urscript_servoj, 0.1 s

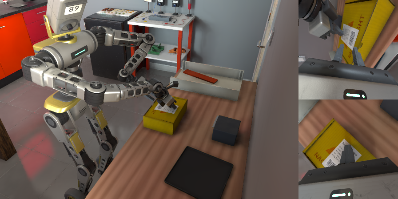R joints 76 -4 -93 55 78 -45 4, 556 158 91, 31 49 -82, 85 -53 0, 0. L joints 74 46 -117 133 -7 -88 21, 431 165 112, 88 4 -47, -47 -3 -88, 28. Torso joints 451. Base. Camera 924 -795 841, -39 72 -57, 89 46 -2
servoj([1.3284, -0.0739, -1.6270, 0.9608, 1.3562, -0.7887, 0.0624]) # right
rq_move(255) # right
servoj([1.2858, 0.8098, -2.0416, 2.3148, -0.1220, -1.5344, 0.3625]) # left
rq_move(190) # left
set_torso([0.451])
set_base([0.000, 0.000, 0.0000])

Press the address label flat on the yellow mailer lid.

servoj([1.3590, -0.0531, -1.6599, 1.0191, 1.3629, -0.7867, 0.1160]) # right
servoj([1.3709, 1.0170, -2.0959, 2.3726, -0.1487, -1.3827, 0.3358]) # left
rq_move(160) # left
set_base([0.000, 0.000, 0.0001])
